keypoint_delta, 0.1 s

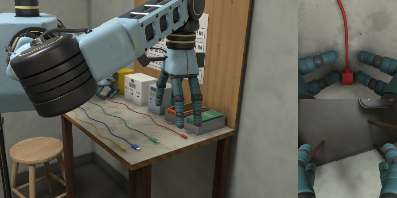R 66 236 643, 0 100 0, -29 0 96, 112, tips 19 -66 131, 19 66 131, -19 66 131, -19 -66 131. L -207 527 1551, 3 100 -4, -81 0 -59, 25, tips 19 21 109, 19 -20 109, -19 -20 108, -19 21 108. Base. Camera 520, 1 32 95, 100 -2 0

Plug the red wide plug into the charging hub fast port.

R500500499 L499507499509499505493499494t500495500i500505500m500505501r500495501
